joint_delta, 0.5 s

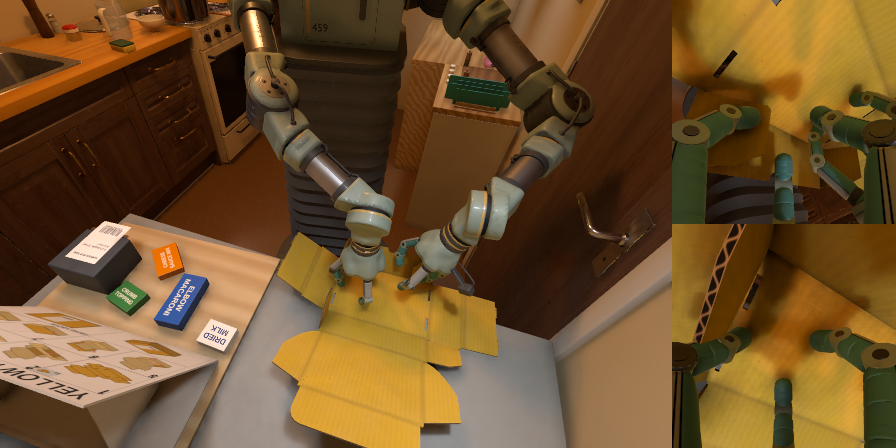R joints 65 -15 -108 41 103 -77 3, 493 114 16, 0 -1 -100, 16 99 -1, 56, tips 0 -40 146, 30 16 145, -30 16 145. L joints 52 46 -76 85 -115 75 -12, 470 223 56, -6 -38 -92, 92 -37 10, 51, tips 0 35 147, 28 -16 146, -29 -17 147. Torso joints 484. Base. Camera 907 101 649, -69 -8 -72, -14 99 3

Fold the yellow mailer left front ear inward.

R487498500483494514482505t500501500i503503502m496503502 L460513523514541466478499t500500500i499499501m499500499 B500500500
